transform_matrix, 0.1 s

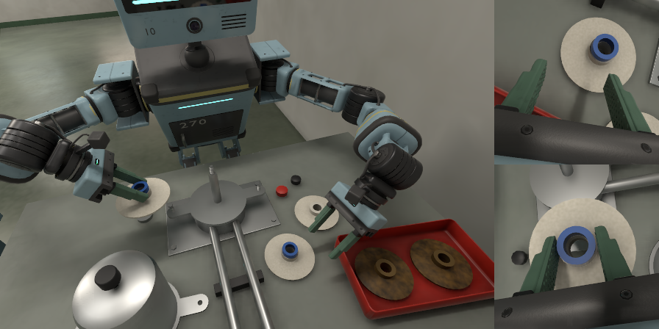R 470 -199 179, -5 64 -77, 100 8 0, 39. L 658 166 81, 10 -64 -76, -99 -15 -1, 62. Base. Camera 908 -59 571, -73 18 -65, 28 96 -5
right matrix: -0.059 0.997 -0.051 0.470 0.766 0.078 0.639 -0.199 0.641 -0.002 -0.768 0.179; gripper: 0.039
left matrix: 0.110 -0.989 0.101 0.658 -0.757 -0.149 -0.636 0.166 0.644 -0.006 -0.765 0.081; gripper: 0.062
base: 0.000 0.000 0.000

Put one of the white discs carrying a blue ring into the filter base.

right matrix: -0.022 1.000 -0.021 0.465 0.767 0.030 0.640 -0.147 0.641 -0.002 -0.768 0.210; gripper: 0.029
left matrix: 0.027 -0.999 0.026 0.636 -0.763 -0.037 -0.646 0.131 0.646 -0.002 -0.763 0.076
